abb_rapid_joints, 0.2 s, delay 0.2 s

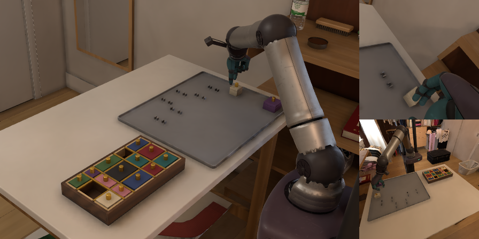R joints 32 44 -18 72 -12 35 41, 509 -488 100, -1 0 -100, 25 -97 0, 26, tips 15 26 125, 24 67 126, 7 68 125, -10 40 66, -21 39 59. Torso joints 585. Base. Camera -55 990 880, 39 -75 -53, -87 -50 6
MoveAbsJ [32.4,44.4,-18.3,71.7,-12.1,34.5,41.1], vmax, fine, tool0;
g_MoveTo 26.0;
Set_thumb [14.8,26.5,124.7];
Set_index [23.9,67.4,125.6];
Set_middle [6.6,67.6,125.1];
Set_ring [-9.6,40.0,65.8];
Set_little [-21.4,39.2,59.5];
Set_torso [585.1];
Set_base [0.0,0.0,0.0];

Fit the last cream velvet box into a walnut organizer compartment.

MoveAbsJ [40.4,53.4,-14.4,59.4,-10.5,35.7,36.3], vmax, fine, tool0;
Set_thumb [14.8,26.1,124.8];
Set_index [23.8,67.7,125.1];
Set_middle [6.6,68.0,125.1];
Set_ring [-9.7,40.2,65.5];
Set_little [-20.9,39.0,59.1];
